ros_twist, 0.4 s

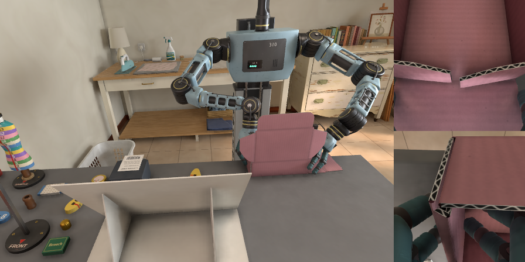R 483 -129 784, 33 -9 -94, 1 100 -9, 9, tips 19 -12 131, 19 13 129, -19 11 132, -19 -13 131. L 480 89 781, 1 -69 -72, -100 -1 -1, 112, tips 18 73 128, 19 -80 124, -19 -74 126, -19 69 128. Base. Camera 1236 -294 1332, -88 -3 -47, 0 100 -6

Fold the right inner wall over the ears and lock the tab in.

right_twist: {linear: {x: 0.004, y: 0.001, z: -0.007}, angular: {x: -0.08, y: 0.29, z: -0.03}}
right_gripper: {position: 0.000}
right_thumb: {thumb_x: 0.000, thumb_y: 0.020, thumb_z: -0.010}
right_index: {index_x: 0.000, index_y: -0.027, index_z: -0.010}
right_middle: {middle_x: 0.000, middle_y: -0.027, middle_z: -0.012}
right_ring: {ring_x: 0.000, ring_y: 0.028, ring_z: -0.013}
left_twist: {linear: {x: 0.000, y: 0.000, z: 0.000}, angular: {x: 0.00, y: 0.00, z: 0.00}}
left_gripper: {position: 0.112}
left_thumb: {thumb_x: 0.000, thumb_y: 0.000, thumb_z: 0.000}
left_index: {index_x: 0.000, index_y: 0.000, index_z: 0.000}
left_middle: {middle_x: 0.000, middle_y: 0.000, middle_z: 0.000}
left_ring: {ring_x: 0.000, ring_y: 0.000, ring_z: 0.000}
cmd_vel: {linear: {x: 0.000, y: 0.000}, angular: {z: 0.000}}
